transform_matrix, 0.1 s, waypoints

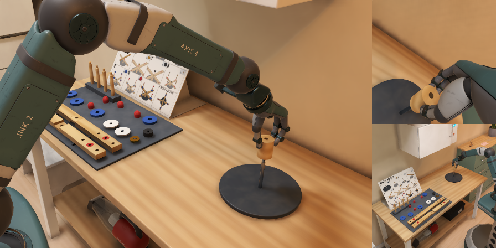R 700 -3 160, 2 2 -100, 100 -5 1, 29, tips 16 24 124, 24 70 125, 6 66 125. Base. Camera 99 -555 655, 47 73 -49, 84 -54 1
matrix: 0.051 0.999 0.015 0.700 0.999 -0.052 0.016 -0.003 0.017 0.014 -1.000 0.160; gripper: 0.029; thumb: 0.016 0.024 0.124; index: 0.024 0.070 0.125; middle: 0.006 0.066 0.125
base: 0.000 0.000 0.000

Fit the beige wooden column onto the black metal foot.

matrix: 0.050 0.999 0.015 0.700 0.999 -0.051 0.016 -0.003 0.017 0.014 -1.000 0.149; gripper: 0.014; thumb: 0.018 0.043 0.119; index: 0.022 0.058 0.122; middle: 0.006 0.058 0.122
